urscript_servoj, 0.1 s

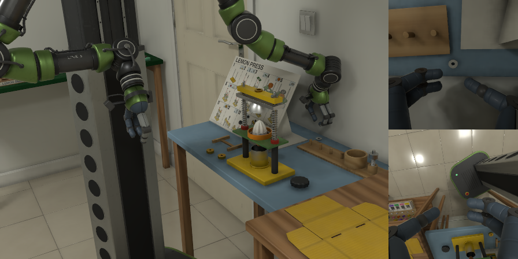R joints -69 -46 133 -40 -91 -86, 181 -160 235, 0 0 -100, -91 43 0, 42, tips 0 -30 130, 12 29 131, -12 29 131. L joints 44 20 47 -39 -81 -59, 356 587 66, 3 4 -100, -89 46 -1, 33, tips 0 26 129, 12 -25 131, -12 -25 131. Torso joints 799. Base. Camera 1088 -971 732, -61 70 -37, 77 64 -7
servoj([-1.1975, -0.7974, 2.3237, -0.6984, -1.5810, -1.4931]) # right
rq_move(170) # right
set_thumb([0.000, -0.030, 0.130]) # right
set_index([0.012, 0.029, 0.131]) # right
set_middle([-0.012, 0.029, 0.131]) # right
servoj([0.7735, 0.3456, 0.8172, -0.6772, -1.4079, -1.0377]) # left
rq_move(187) # left
set_thumb([0.000, 0.026, 0.129]) # left
set_index([0.012, -0.025, 0.131]) # left
set_middle([-0.012, -0.025, 0.131]) # left
set_torso([0.799])
set_base([0.000, 0.000, 0.0000])

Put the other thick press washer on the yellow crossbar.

servoj([-1.1950, -0.7969, 2.3172, -0.6980, -1.5740, -1.4905]) # right
servoj([0.7736, 0.3501, 0.8016, -0.6781, -1.3986, -1.0306]) # left
set_torso([0.774])
set_base([0.000, 0.000, -0.0005])
